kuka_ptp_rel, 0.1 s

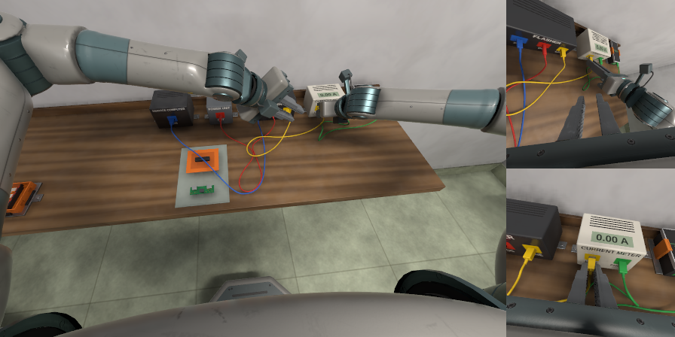R joints 83 57 -102 112 -146 55 77, 716 -325 47, 70 2 -71, 2 -100 -1, 13. L joints 96 18 -101 114 -124 40 123, 574 -169 177, 32 -69 -65, 1 -68 73, 24. Torso joints 702. Base. Camera 126 -9 566, 57 -6 -82, -10 -100 0

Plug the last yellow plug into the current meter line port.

R: PTP_REL {A1 0.02, A2 -0.28, A3 0.07, A4 -0.63, A5 0.28, A6 -0.26, A7 -0.31}
R: GRIP(0.1)
